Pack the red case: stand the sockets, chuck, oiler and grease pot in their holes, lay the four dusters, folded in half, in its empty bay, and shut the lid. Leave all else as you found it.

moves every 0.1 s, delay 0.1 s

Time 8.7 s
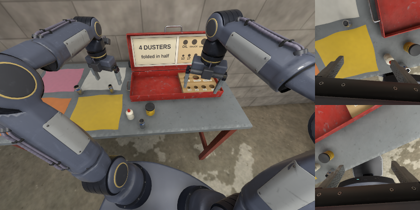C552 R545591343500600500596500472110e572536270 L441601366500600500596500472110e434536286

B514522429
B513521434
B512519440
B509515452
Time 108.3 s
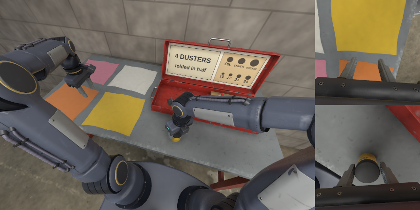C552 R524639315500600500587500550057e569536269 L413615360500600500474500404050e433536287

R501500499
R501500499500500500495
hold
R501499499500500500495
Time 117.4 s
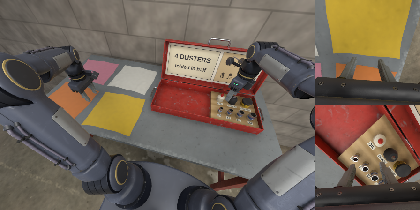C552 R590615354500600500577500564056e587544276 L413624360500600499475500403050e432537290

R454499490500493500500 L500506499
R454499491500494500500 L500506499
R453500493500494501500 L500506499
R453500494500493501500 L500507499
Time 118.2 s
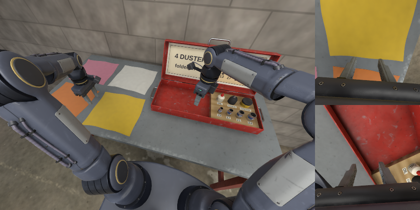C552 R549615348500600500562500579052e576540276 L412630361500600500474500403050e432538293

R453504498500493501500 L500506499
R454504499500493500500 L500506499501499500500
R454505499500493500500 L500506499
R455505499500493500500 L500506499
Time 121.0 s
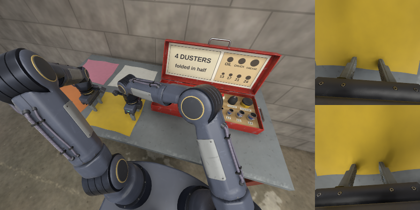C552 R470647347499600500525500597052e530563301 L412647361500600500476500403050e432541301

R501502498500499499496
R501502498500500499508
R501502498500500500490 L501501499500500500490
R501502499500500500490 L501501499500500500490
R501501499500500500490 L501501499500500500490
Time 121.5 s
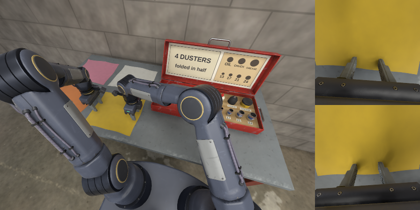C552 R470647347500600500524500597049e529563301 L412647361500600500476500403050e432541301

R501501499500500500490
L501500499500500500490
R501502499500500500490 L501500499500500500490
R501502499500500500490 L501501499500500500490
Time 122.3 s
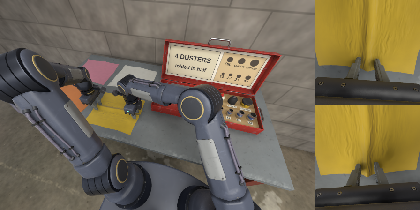C552 R470647347500600500525500597030e529563301 L412647361500600500476500403030e432541301

R501501499500500500490 L501501499500500500490
R501502499500500500490 L501500499500500500490
R501502499500500500490 L500501498500500500494
R501501499500500500490 L500501499500500500494
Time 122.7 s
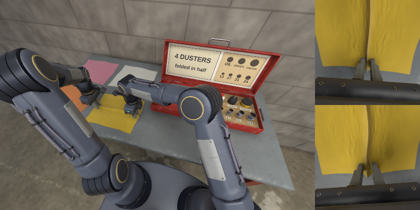C552 R470647347500600500525500597020e529563301 L412647361500600500476500403011e432541301

R501501499500500500490
R501501499500500500492
R501502499500500500495 L500500499
hold
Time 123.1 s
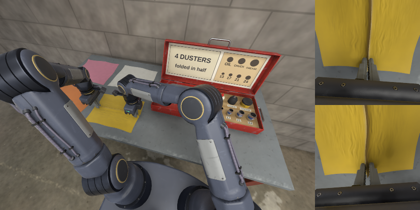C552 R470647347500600500525500597008e529563301 L412647361500600500476500403003e432541301

hold
R501501499
L500501499
hold
hold
L500500499
R500502499
hold
R501501499
L500501499
hold
hold
L500500499
R500502499
hold
hold
R501501499 L500501499
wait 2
L500500499
hold
R500502499
hold
R501501499 L500501499
hold
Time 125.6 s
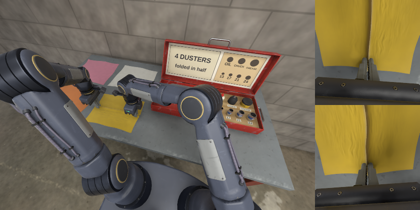C552 R470647347500600500525500597003e529563301 L412647361500600500476500403003e432541301

hold
L500500499
R500502499
hold
hold
R501501499
L500501499
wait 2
R501493499 L500493499
R501485499 L500484499
R500474499 L501474498
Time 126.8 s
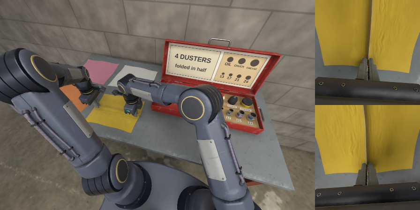C552 R470645346500600500525500597003e529563301 L412645361500600500476500403003e432541301

R500468499 L501468498
R501466499 L501466499
R501467499 L501466499
R501467499 L500467499
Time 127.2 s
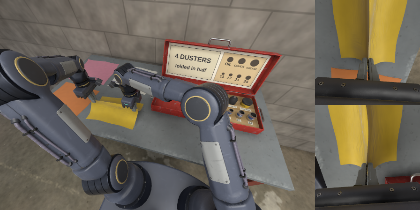C552 R470632347500600500525500597003e530559298 L413632361500600500476500403003e432538294

R500466499 L500466499
R501467499 L500466499
R501467499 L501466498
R501469499 L501469498
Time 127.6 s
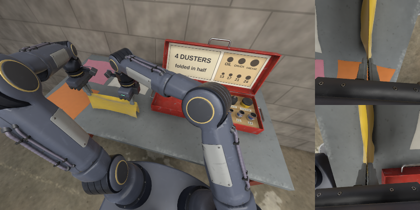C552 R470617347500600500525500597003e530556296 L412617361500600500476500403003e433537289

R501473499 L500473499
R501479499 L500479499
R501484499 L501484499
R501491499 L501491499
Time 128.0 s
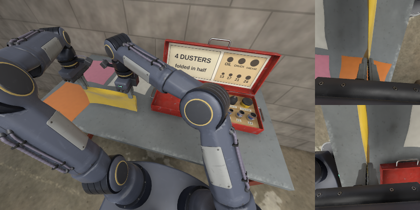C552 R470607347499600500525500597003e529556294 L412607361500600500476500403003e433536286

hold
L500499499
hold
hold
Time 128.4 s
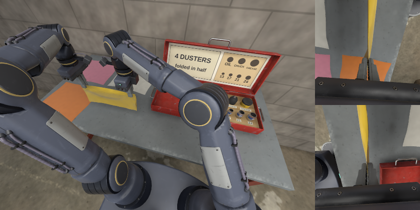C552 R470605347500600500525500597003e528556294 L412605361500600500476500403003e433536286

hold
hold
hold
hold
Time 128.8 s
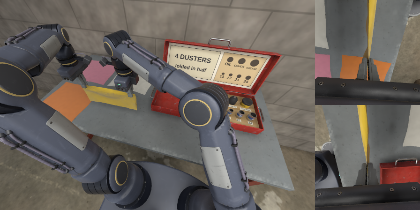C552 R470605347500600500525500597003e528556294 L412605361500600500476500403003e433536286

hold
hold
hold
hold
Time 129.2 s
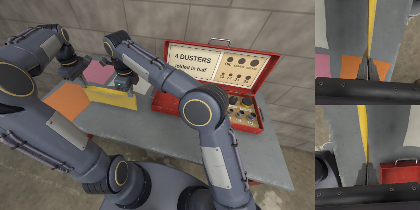C552 R470605347500600500525500597003e528556294 L412605361500600500476500403003e433536286

hold
hold
hold
hold
hold
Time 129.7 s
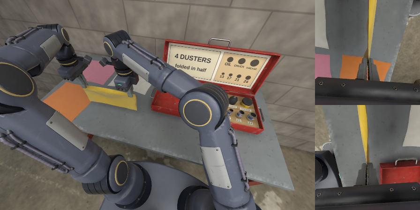C552 R470605347500600500525500597003e528556294 L412605361500600500476500403003e433536286

hold
hold
R509494499501499499500 L509494499501500499500
R517490499502499499500 L517489500502500499500
R522489499502500499500 L522488500503500500500
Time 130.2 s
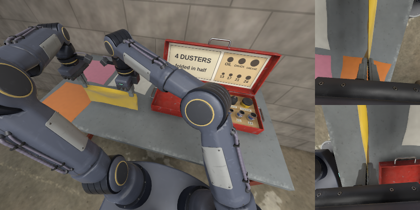C552 R472605347500600500524500597003e529555294 L414605361501600500476500403003e433536285

R523492500502501499500 L524491501503501500500
R525495500503501500500 L526495501502501499500
R528498501503500500500 L528498502502500499500
R532499501502500499500 L533499502503500499500
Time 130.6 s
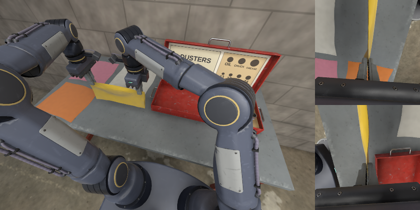C552 R481601347501600504525496597003e537549291 L423601362501600504475504403003e433535282

R534499502502500499500 L534499503503500499500
R536499502503500499500 L536499503502501499500
R538499502 L538499503502501499500
R539499503502501499500 L540499503503500499500
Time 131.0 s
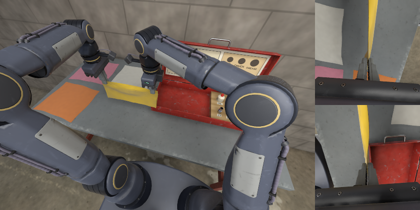C552 R498601349502600508524492597003e548544287 L440601364502600508475508404003e433535281

R541499504502501499500 L541498504
R542499504503500499500 L541499505502500500500
R542499505 L542499506503500499500
R542499505502500500500 L543499505503501499500
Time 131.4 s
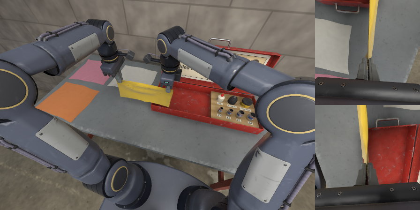C552 R516601351504599512525488596003e559541282 L458601367503599511475512404003e435535284

R541499506503501499500 L541499506503501499500
R540499507503501499500 L540499508503500499500
R539499507503500499500 L540499508502500499500
R538499509503500499500 L538499509502500499500
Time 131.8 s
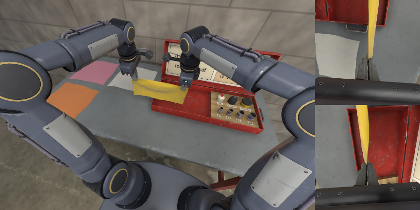C552 R533601355504599515526484595003e568539278 L476601370504599515475516405003e438535290

R536499509503500499500 L535499509503500499500
R533499511503500499500 L533499511504500499500
R531499512503500499500 L531499512503500499500
R529500514503500499500 L529500514503500499500
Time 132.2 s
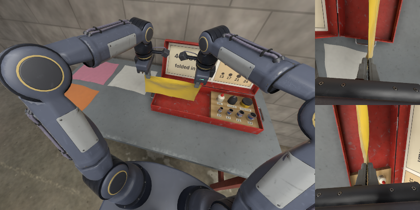C552 R548601360506598519525480595003e574539276 L491601375505598519475520405003e444536298

R529501516503500499500 L529501516504500499500
R529503518504501499500 L529503518504500499500
R529505520504501499500 L529504520504500499500
R527506521504500499500 L527506521504500499500
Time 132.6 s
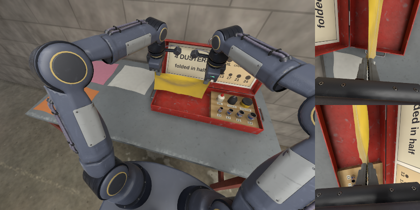C552 R561602367507597524525475593003e577541277 L504602383507597524475525406003e452538305

R524507521504500499500 L524507521504500499500
R518507518504500499500 L518507518504500499500
R513506516503500499500 L513506516503500499500
R508507513502500499500 L507506514503500499500
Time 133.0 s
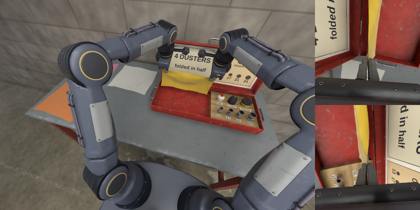C552 R570605375508595529525470592003e579544281 L512605391507596528475529408003e459542313

R504507512502500499500 L504507512
R502507509502500499500 L502507509502500499500
R502507508502500500500 L502508508
R502508508502500500500 L502509507502500499500
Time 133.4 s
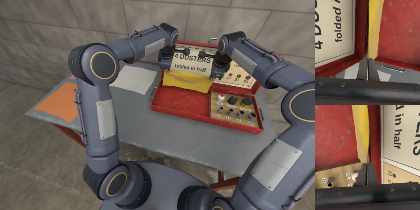C552 R572609382509594531525467591003e579547285 L515609397509594532476533409003e462544316

R502509507 L502509507
R501509504 L501509504
R501509502501500500500 L501508502
L500505500
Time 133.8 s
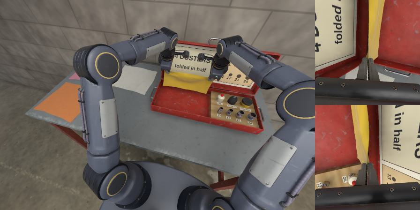C552 R573613384509594533525466591003e580549288 L516612400509594533476534409003e463546318

R500501499
hold
hold
hold
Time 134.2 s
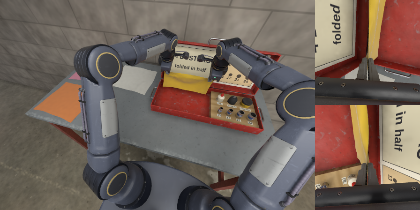C552 R573614385509594533525466591003e580549288 L516614400509594533476534409003e463546319

hold
hold
L499499499
hold
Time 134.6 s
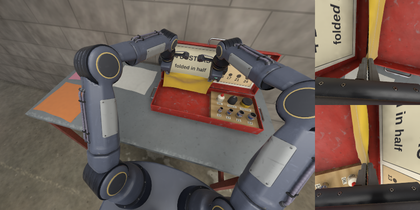C552 R573614385509594533525466591003e580549288 L516614400509594533476534409003e463546319

hold
hold
hold
hold
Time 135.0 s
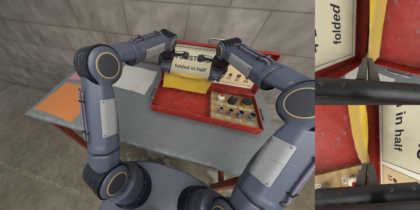C552 R573614385509594533525466591003e580549288 L516614400509594533476534409003e463546319

hold
hold
hold
hold
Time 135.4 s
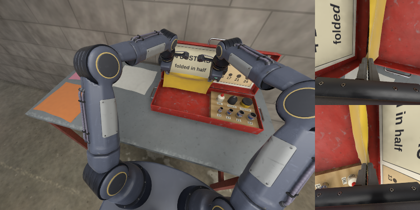C552 R573614385509594533525466591003e580549288 L516614400509594533476534409003e463546319

hold
hold
hold
hold
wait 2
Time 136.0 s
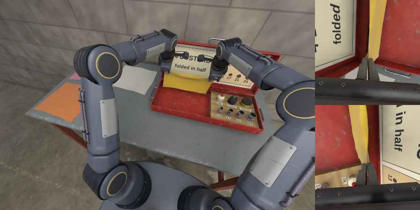C552 R573614385509594533525466591003e580549288 L516614400509594533476534409003e463546319

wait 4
R499504497 L499505498501501500500
R498508495 L499510496502501500500
R499509494501500499500 L498511495
R499509493 L498509493501500500500
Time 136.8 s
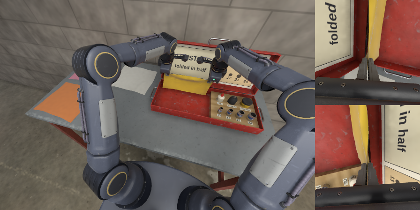C552 R573616384509594533525466591003e580549288 L515616399510594534475535410003e463546318

R498508492502500500500 L498507492502500500500
R498506491502500500500 L498506491
R497505489502500499500 L497506490502500500500
R496505489502500499500 L497506490502500499500
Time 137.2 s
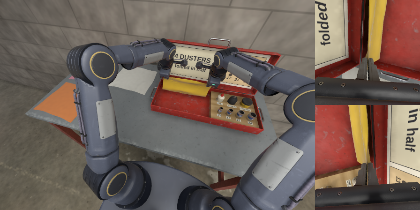C552 R572620380510593536524463590003e581547285 L515620396510593536475537411003e461545316

R497505489502500499500 L497505489503500499500
R497506488503500499500 L497505488503500499500
R497507487503500499500 L496507487503500499500
R496508486503500499500 L496508486503500499500
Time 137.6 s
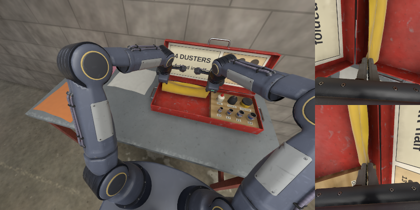C552 R571623376511591539524459588003e580544281 L513623391511591540476542412003e459542313

R496510486503500499500 L496510485503500499500
R496511485504500499500 L495511485504500499500
R496510485504500499500 L495511485504500499500
R496510485504500499500 L496510485504500499500
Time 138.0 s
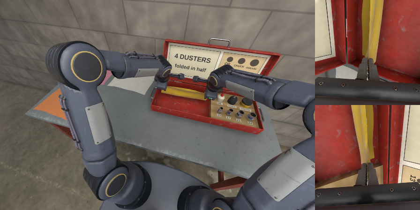C552 R569628370513589544523454586003e580541276 L511628385512588545476547415003e458540308

R497510486504500499500 L496511486503500499500
R496510486503500499500 L496510487503500499500
R496510487503500499500 L497510488504500499500
R497510488504500499500 L497510488504500499500
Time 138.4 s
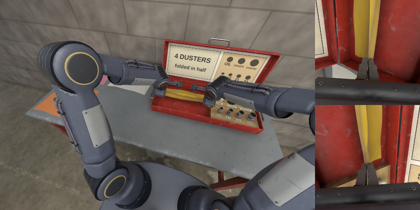C552 R568632364514586548522450584003e578539273 L510632380514586549477551417003e457538305

R497509488504500499500 L497510488504500500500
R497509489504500499500 L496509489504500500500
R497508490503500499500 L496508490503500499500
R497507490503500499500 L497507491503499499500e514497491
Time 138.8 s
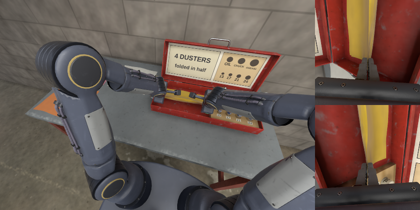C552 R566637359515583554522444580003e574537271 L509637375515583554477556421003e460536301

R498507491503500499500 L497507491503499499500
R499507491503500499500 L498506491503500499500
R498506492503500499500 L497506492503500499500
R498504493503500499500 L498505493503500500500
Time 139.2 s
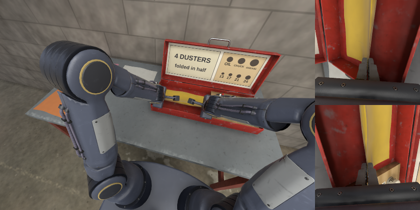C552 R566640356516580558521440577003e570536270 L508641372516580558479560423003e466535297

R499502495 L499503495
hold
hold
hold
hold
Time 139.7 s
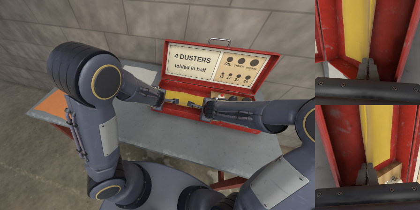C552 R565641354516579559520439576003e567536270 L507642370516579560479562424003e471534295

R500500499500500500513 L500499500500500500513
hold
L499499499
hold
hold
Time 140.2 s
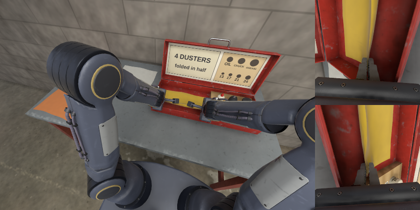C552 R565642354516579559520439576014e567536270 L507642370516579560479562424009e471534295

hold
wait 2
R497494495 L499494494
R496489490501501501500 L498489488500500499500
R495485487 L497485485
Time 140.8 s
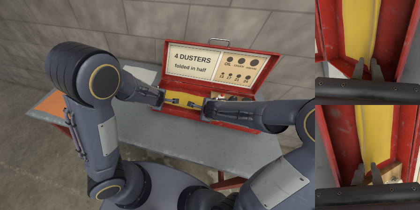C552 R565641353516579559520439576016e568535269 L507641369516579559479562424016e469534294

R497485487500500500505 L496485487500500500505
R497484489498500500500 L497484489498500501500
R497482489495500501515 L497482489496500501515
R498480489492500502500 L496480490492500502500
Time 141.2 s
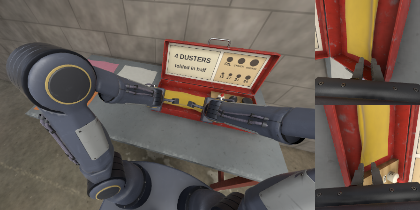C552 R563634349516579559521439576018e571533261 L506634364516579559479561423016e459532290

R498478489489500503509 L496478489489500503524
R497478489487500504500 L497478488487500504500
R496479489486500504505 L498479488486500504506
R496480489486500504500 L498481489486500504500
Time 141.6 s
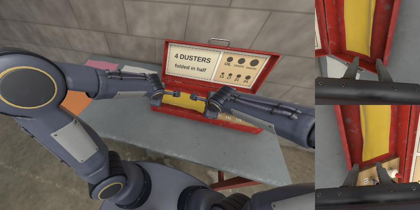C552 R562625344513588546524452585040e578533254 L504625360512588546477548415040e448532288

R496482488485500504505 L497482489486500504504
R496483488484500504500 L496482488485500504500
R497484489485500504500 L497484488484500504500
R498490493491500503500 L498490492490500503500
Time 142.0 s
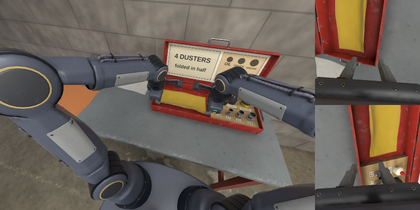C552 R561617339507597525526474593050e579534254 L503617355507596526475527407050e447533288

L499497497
R500499499499500500500 L500499499500500500500
R500499499
hold
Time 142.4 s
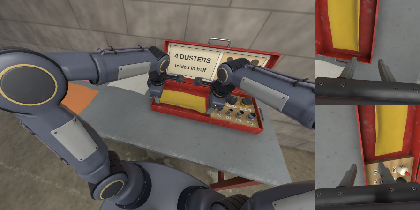C552 R560615338504598517526483595050e579534256 L503615353505598517474518405050e448533290

L499500499
hold
B500502500
B500510500
B501520501
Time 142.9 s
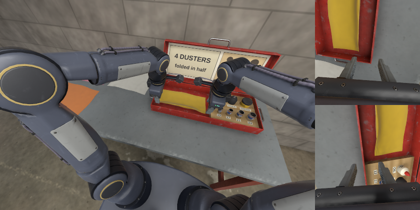C552 R560615338505599517526483595050e578534256 L503615353505598517474518405050e448533290

B501531502
B502540502
B502548502
B502555503
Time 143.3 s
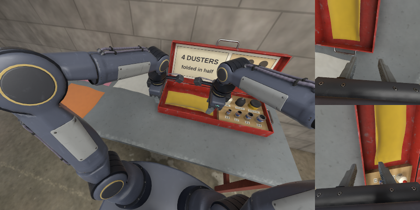C552 R560615338504599517526483595050e578534256 L503615353505598517474518405050e448533290

B502562503
B502565503
B502565503
B503567503
